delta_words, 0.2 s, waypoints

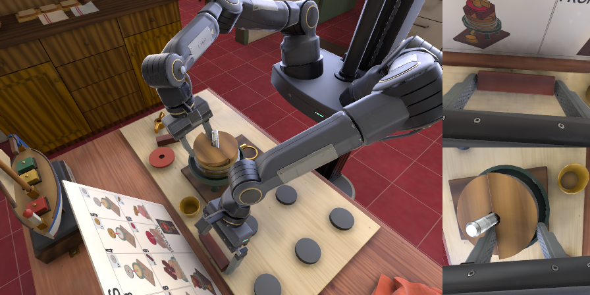R -72 484 451, 25 97 -4, -79 18 -59, 57. L -35 609 223, -32 92 -22, -58 0 81, 110. Camera 640, -3 74 67, 100 4 0

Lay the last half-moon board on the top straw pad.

R right 1 down 1 away 1 tipaway 0 close 10 L right 0 tipaway 0
